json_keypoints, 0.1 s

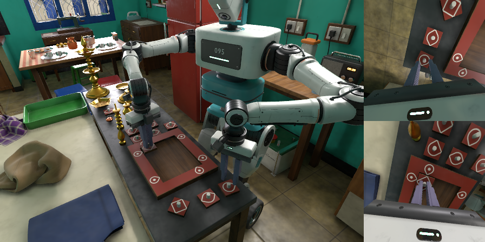R 497 -87 54, 0 0 -100, -100 4 0, 12. L 421 271 54, 0 0 -100, 21 -98 0, 30. Base. Camera 885 550 634, -57 -62 -55, -71 70 -5
{"right": {"points": [497.3, -86.8, 174.3, 513.4, -87.3, 54.4, 481.6, -86.2, 54.3]}, "left": {"points": [421.5, 270.7, 173.6, 426.3, 246.6, 53.6, 415.9, 295.4, 53.7]}, "base": [0.0, 0.0, 0.000]}

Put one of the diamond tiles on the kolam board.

{"right": {"points": [497.3, -86.3, 168.4, 511.6, -86.8, 48.4, 483.3, -85.8, 48.4]}}
